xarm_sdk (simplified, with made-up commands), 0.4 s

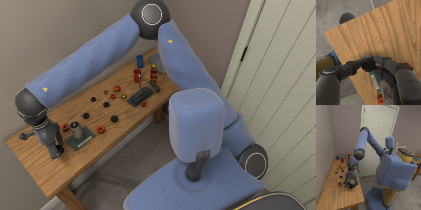R 468 381 72, 1 0 -100, 100 -2 1, 27, tips 0 -27 176, 15 22 177, -15 23 177. Base. Camera -118 190 881, 60 -28 -75, -41 -91 2
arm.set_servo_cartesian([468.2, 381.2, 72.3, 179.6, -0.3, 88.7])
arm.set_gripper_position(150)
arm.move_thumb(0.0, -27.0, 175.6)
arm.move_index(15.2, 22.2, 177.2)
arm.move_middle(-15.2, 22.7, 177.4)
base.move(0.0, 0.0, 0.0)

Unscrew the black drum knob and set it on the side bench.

arm.set_servo_cartesian([464.1, 387.4, 31.6, 179.7, -0.2, 77.6])
arm.set_gripper_position(70)
arm.move_thumb(0.0, 0.5, 163.9)
arm.move_index(15.2, 0.2, 169.2)
arm.move_middle(-15.2, -0.4, 168.4)
base.move(0.1, 0.1, 0.0)
